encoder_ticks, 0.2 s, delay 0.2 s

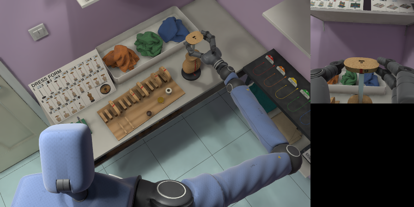R joints 47 52 -66 86 7 15 155, 1004 -249 342, 74 67 -1, 67 -74 -1, 84, tips 0 -58 177, 15 51 178, -15 46 178. Torso joints 912. Base. Camera -58 -271 1668, 44 12 -89, 16 -99 -5
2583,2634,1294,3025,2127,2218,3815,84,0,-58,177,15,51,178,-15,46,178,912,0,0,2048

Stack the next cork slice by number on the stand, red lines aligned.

2577,2629,1294,3014,2133,2227,3804,70,0,-52,177,15,45,178,-15,43,178,912,0,0,2048
